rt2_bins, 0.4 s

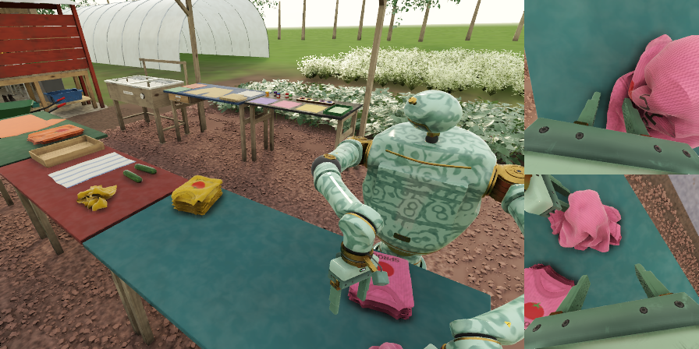R 659 -48 197, 17 6 -98, 89 -44 12, 80. L 684 161 27, 30 -17 -94, -35 -93 6, 40. Base. Camera 1129 46 786, -71 -52 -48, -58 81 -2

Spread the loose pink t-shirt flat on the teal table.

0 128 128 128 128 128 128 69 129 128 121 128 128 128 163 128 128 128
